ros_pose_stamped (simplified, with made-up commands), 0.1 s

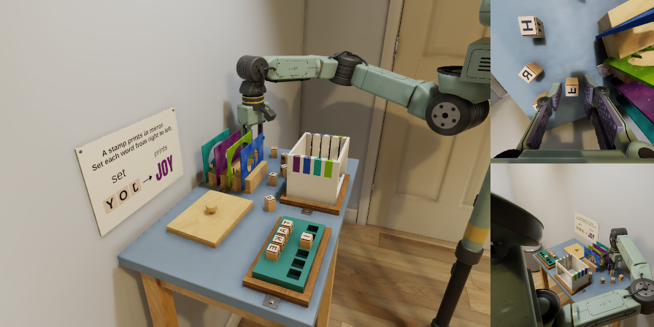R 691 275 37, 0 0 -100, 15 99 0, 33. Base. Camera 118 951 420, 60 -67 -44, -75 -66 -3
pose: {position: {x: 0.6906, y: 0.2753, z: 0.0373}, orientation: {x: -0.074, y: -0.997, z: -0.002, w: 0.001}}
gripper: {position: 0.0335}
base: {forward: 0.0000, left: 0.0000, turn_left: 0.000}

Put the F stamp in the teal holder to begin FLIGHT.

pose: {position: {x: 0.6907, y: 0.2752, z: 0.0353}, orientation: {x: -0.074, y: -0.997, z: -0.002, w: 0.001}}
gripper: {position: 0.0155}
